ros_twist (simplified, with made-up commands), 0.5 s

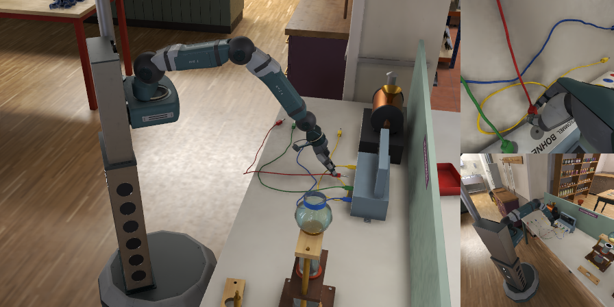R 672 -322 825, 29 -76 -58, 40 65 -65, 2, tips 15 35 124, 16 60 125, 7 45 63. Base. Camera -157 -1756 1970, 24 81 -54, 96 -29 -2

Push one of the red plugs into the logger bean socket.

twist: {linear: {x: 0.016, y: -0.010, z: 0.000}, angular: {x: 0.01, y: 0.01, z: 0.00}}
gripper: {position: 0.000}
thumb: {thumb_x: -0.002, thumb_y: -0.023, thumb_z: 0.010}
index: {index_x: -0.004, index_y: 0.019, index_z: 0.009}
middle: {middle_x: 0.000, middle_y: 0.000, middle_z: 0.000}
cmd_vel: {linear: {x: 0.000, y: 0.000}, angular: {z: 0.000}}
